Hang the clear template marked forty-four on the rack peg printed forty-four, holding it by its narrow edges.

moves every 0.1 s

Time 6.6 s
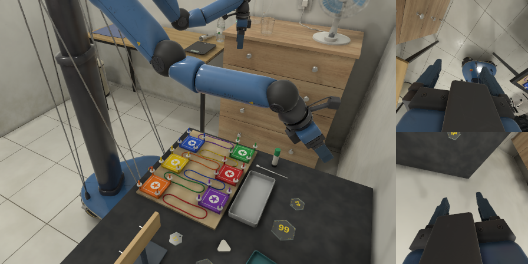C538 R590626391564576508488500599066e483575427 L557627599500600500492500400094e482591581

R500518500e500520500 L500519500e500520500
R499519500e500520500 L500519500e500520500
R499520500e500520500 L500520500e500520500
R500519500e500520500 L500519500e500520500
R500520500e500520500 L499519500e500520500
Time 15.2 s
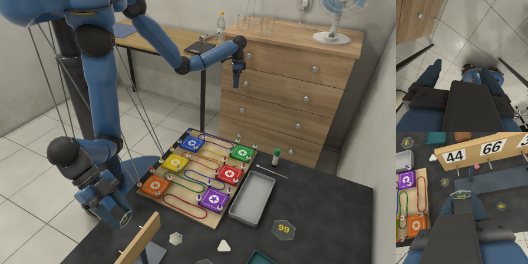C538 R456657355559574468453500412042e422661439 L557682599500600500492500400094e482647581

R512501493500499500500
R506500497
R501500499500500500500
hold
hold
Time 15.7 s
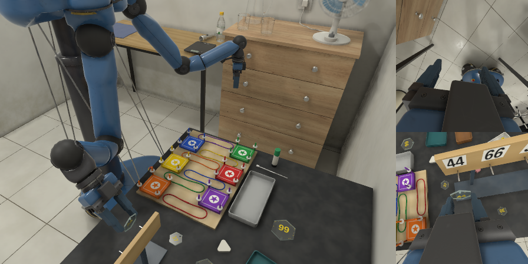C538 R459657354559574468453500412042e423660437 L557682599500600500492500400094e482647581

R506503496
R511506493
R512505493
R510502494
R507501496
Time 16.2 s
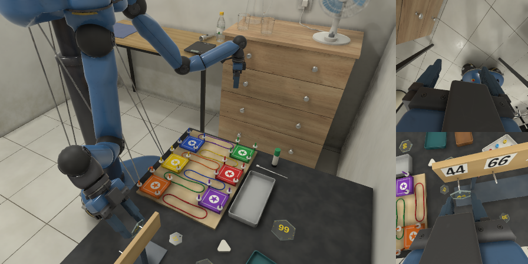C538 R464659351559575469453500412042e425660436 L557682599500600500492500400094e482647581

R505501497
R505500497
R506500497
R507501497
R507501496
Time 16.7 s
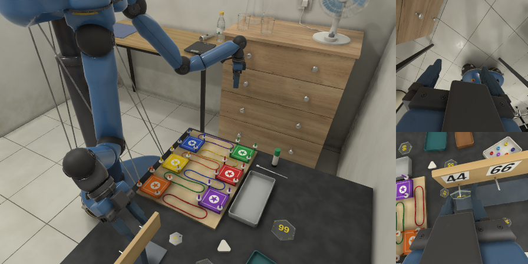C538 R467660349559575469453500412042e426660434 L557682599500600500492500400094e482647581

R506501497
R504500498
hold
hold
hold
R500500500500500500521
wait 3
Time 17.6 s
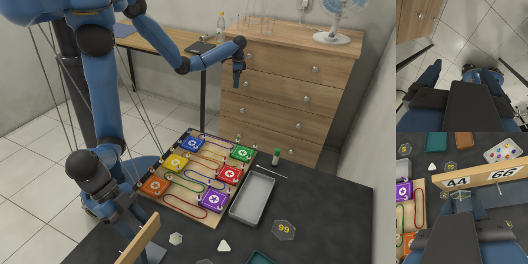C538 R469660348559574468453500412042e426659434 L557682599500600500492500400094e482647581

hold
hold
hold
hold
R497499502
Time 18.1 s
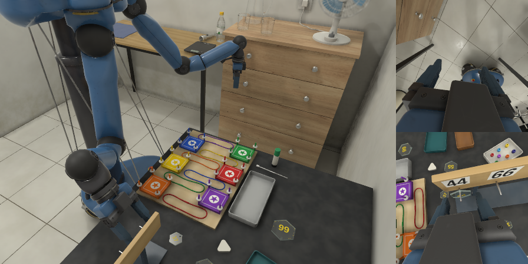C538 R469660348559574468453500412063e426659434 L557682599500600500492500400094e482647581

R493498504
R485496508
R475492513
R468488516
R468485517
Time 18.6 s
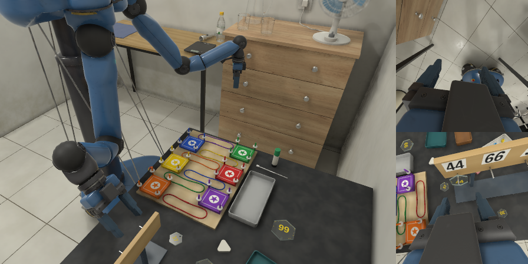C538 R458657354559574468453500412063e423660437 L557682599500600500492500400094e482647581

R473484514
R481486510
R489491506
R495496502
hold
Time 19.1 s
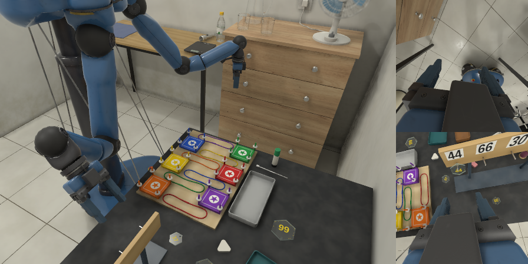C538 R449651358559574468453500412063e420660436 L557682599500600500492500400094e482647581

R500500500
hold
hold
hold
hold
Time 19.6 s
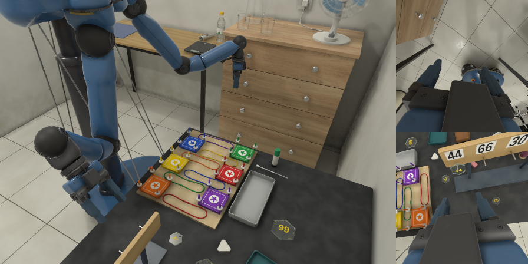C538 R449651358559574468453500412063e420660436 L557682599500600500492500400094e482647581

hold
hold
hold
hold
hold
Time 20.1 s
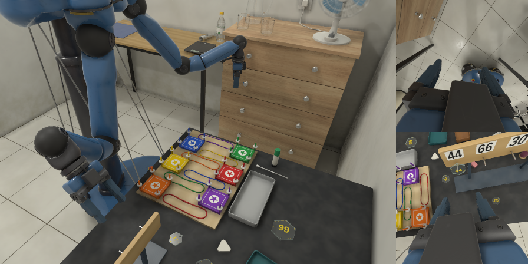C538 R449651358559574468453500412063e420660436 L557682599500600500492500400094e482647581

done
